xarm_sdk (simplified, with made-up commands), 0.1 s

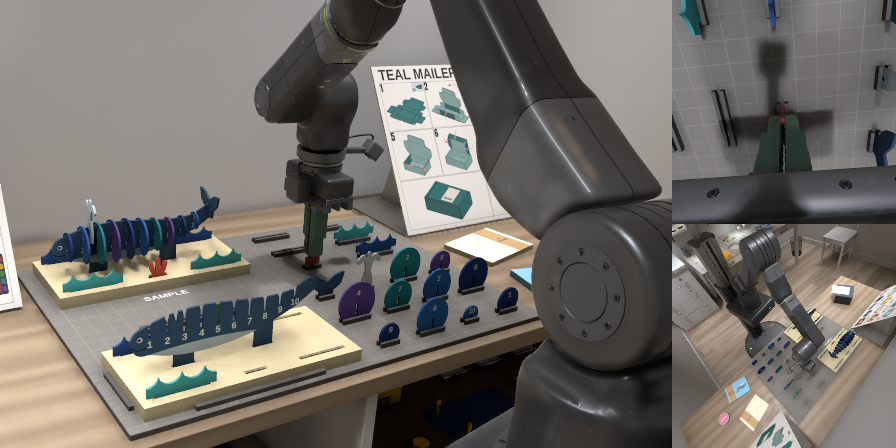R 620 -197 43, 0 0 -100, -99 16 0, 2. Base. Camera -161 562 487, 65 -67 -35, -69 -72 9
arm.set_servo_cartesian([619.7, -196.6, 43.0, 179.8, 0.0, -99.2])
arm.set_gripper_position(19)
base.move(0.0, 0.0, 0.0)

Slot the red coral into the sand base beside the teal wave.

arm.set_servo_cartesian([610.3, -184.4, 79.1, 179.8, 0.0, -99.2])
arm.set_gripper_position(1)
base.move(0.0, 0.1, 0.0)
